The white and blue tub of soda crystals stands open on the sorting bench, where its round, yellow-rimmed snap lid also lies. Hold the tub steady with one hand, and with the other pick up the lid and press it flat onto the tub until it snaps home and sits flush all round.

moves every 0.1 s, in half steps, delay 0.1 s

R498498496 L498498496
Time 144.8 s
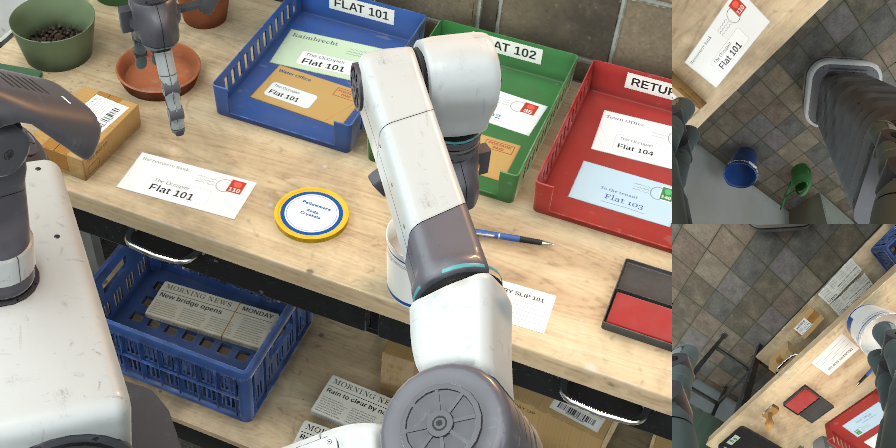C545 R537720460500600500466500594126t500425646i512574647m488574647e530676364 L453726537500600500534500406126t500575645i512426647m488426647e362688548

R498504499503506502500 L506500499500498500500
R497512505509514508500 L515506503500494500500
R496524509516524516500 L529514507500488500500
R494534513522534522500 L540522512500484500500
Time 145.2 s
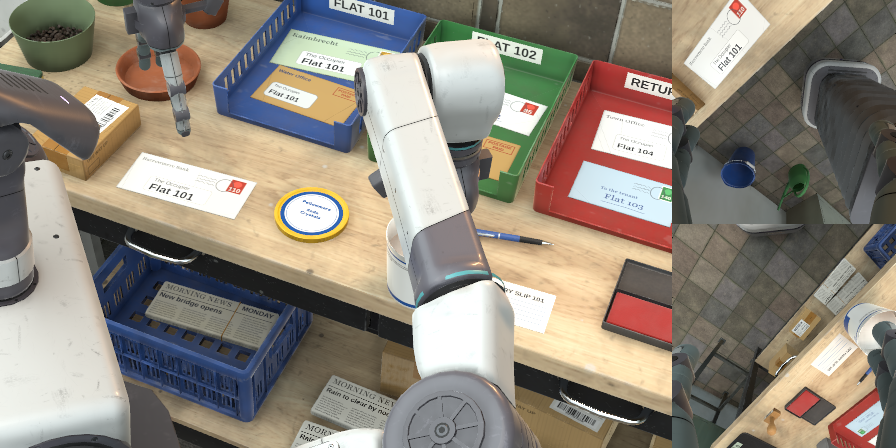C545 R536723461495600506475493597126t500425646i512574647m488574647e531678362 L456728538500600500538500408126t500575645i512426647m488426647e366688551

R493542514527540525500 L546526514500482500500
R489546519528542526500e515542460 L550530514501480498500
R489544519528542526500e512540457 L549530513501480498500
R489544519527544528500e508538455 L548532515501480498500
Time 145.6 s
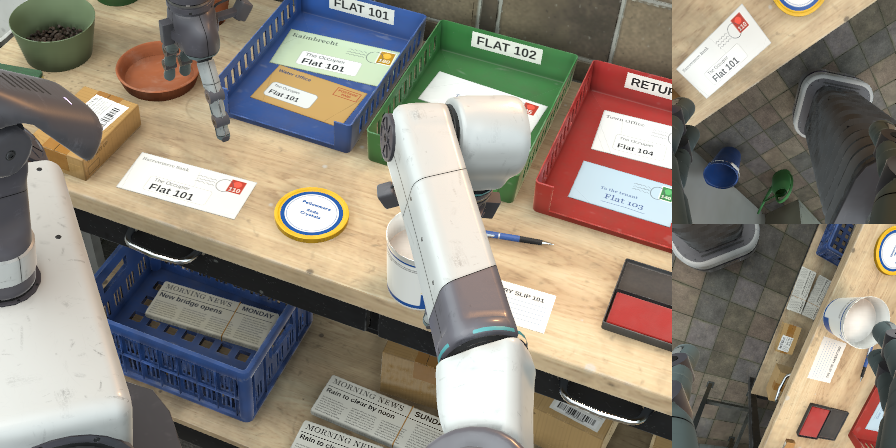C545 R534733466482594528507473596126t500425646i512574647m488574647e534687354 L467734541500600499551500414126t500575645i512426647m488426647e376693558

R491544518529544529500 L545530516500480500500e550518526
R489548519529544529500 L546534514500478500500e545500518
R491550518530544527500 L546536514503478499500
R491546521530544527500 L549536513501480498500
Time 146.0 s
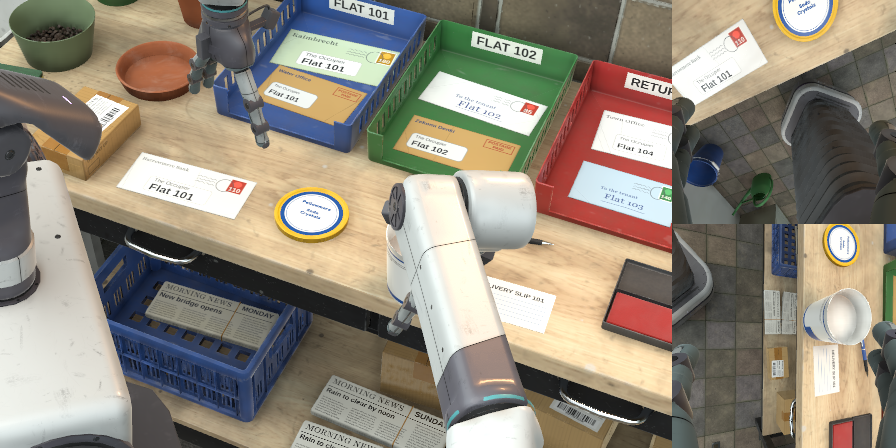C545 R532744472477580556547459578126t500425646i512574647m488574647e535695344 L478743546499600500565500424126t500575645i512426647m488426647e385693562

R491546521528544526500 L544538513501480498500
R493546522528544526500 L542538513501480498500
R491546521528544526500 L539538514500480500500
R492540519525538524500 L535536512500482500500
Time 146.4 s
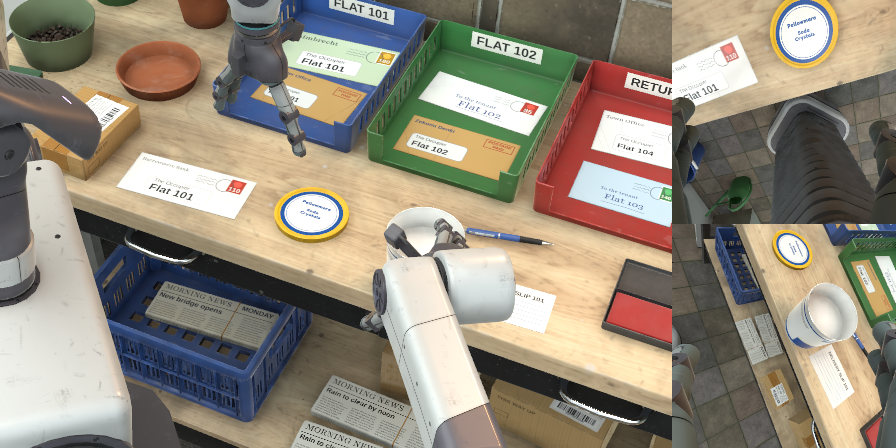C545 R531752477483565574573457554126t500425646i512574647m488574647e535703337 L486750548499600500574501432126t500575645i512426647m488426647e394685561

R492534516523534520500 L531534508501484498500
R492536516522532522500e502592487 L527532506501486498500
R492532516521530519500e496630488 L524530507501486498500
R494532516521532519500 L523532506501486498500
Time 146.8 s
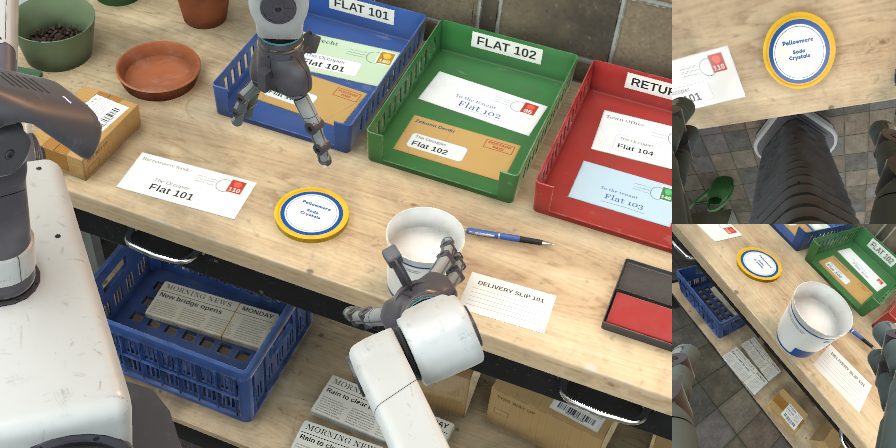C545 R530761482494550586590464527126t500425646i512574647m488574647e535720335 L493759551499600500581501442126t500575645i512426647m488426647e401681561

R496532517523534520500 L523534506501486498500
R497534519524536521500 L522538507500484500500
R498536521524538521500 L520542506500482500500
R499538523524538521500 L518546505499482497500
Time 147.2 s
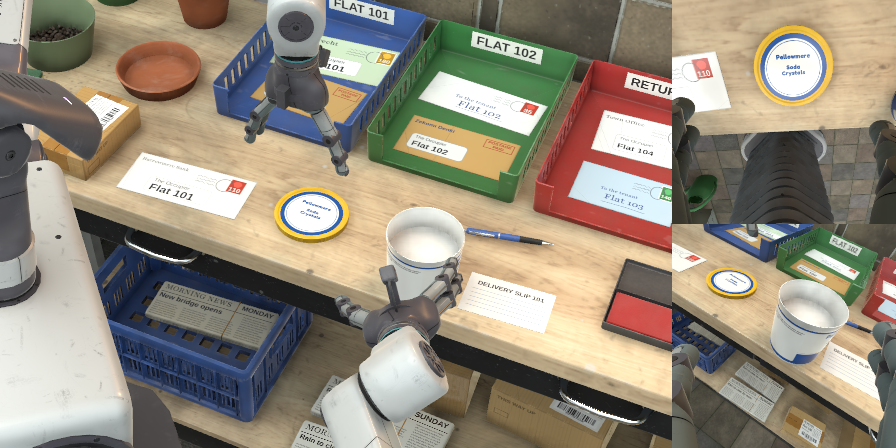C545 R530767486508538592597475502126t500425646i512574647m488574647e527751336 L498767552499600500587501451126t500575645i512426647m488426647e409679561

R499540523526540522500 L517548504501484498500
R502538523526540522500 L512548503500484500500
R501536520524536521500 L509544501500484500500
R503528517518530517500e406586543 L503536499501486498500
